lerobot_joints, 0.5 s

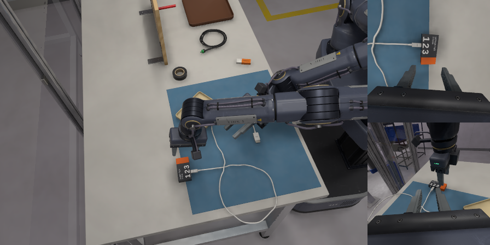R joints -77 87 -61 101 -7 -40 57, 572 153 944, 82 47 -33, 49 -87 0, 30. L joints -1 75 13 29 -35 69 -78, 733 170 881, 19 0 -98, 98 0 19, 57. Torso joints 520. Camera 721 622 1786, 0 -53 -85, -99 11 -7
{"right_j1.pos": -76.6, "right_j2.pos": 86.9, "right_j3.pos": -60.8, "right_j4.pos": 101.0, "right_j5.pos": -7.1, "right_j6.pos": -40.1, "right_j7.pos": 57.2, "right_grip.pos": 27, "left_j1.pos": -0.7, "left_j2.pos": 74.9, "left_j3.pos": 12.9, "left_j4.pos": 28.9, "left_j5.pos": -35.4, "left_j6.pos": 69.4, "left_j7.pos": -78.5, "left_grip.pos": 52, "t1.pos": 520.2}

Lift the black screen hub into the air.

{"right_j1.pos": -76.6, "right_j2.pos": 86.9, "right_j3.pos": -60.8, "right_j4.pos": 101.0, "right_j5.pos": -7.2, "right_j6.pos": -40.1, "right_j7.pos": 57.2, "right_grip.pos": 27, "left_j1.pos": -0.6, "left_j2.pos": 80.2, "left_j3.pos": 12.9, "left_j4.pos": 21.8, "left_j5.pos": -35.0, "left_j6.pos": 71.1, "left_j7.pos": -80.7, "left_grip.pos": 52, "t1.pos": 520.1}
